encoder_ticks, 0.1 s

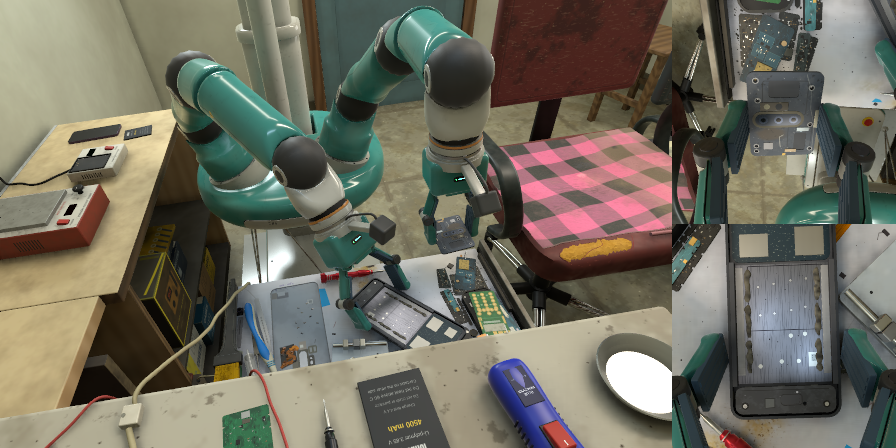R joints -29 56 59 -14 39 -7, 667 127 14, 46 37 -81, 64 -77 1, 79. L joints -7 46 40 -24 96 4, 604 243 82, 0 7 -100, -1 -100 -7, 48. Torso joints 278. Camera 1025 53 498, -75 4 -66, 13 99 -9
1719,2690,2720,1884,2495,1970,79,1972,2569,2508,1777,3140,2095,48,278

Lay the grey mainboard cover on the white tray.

1719,2689,2722,1882,2495,1971,86,1971,2567,2513,1773,3137,2102,45,278
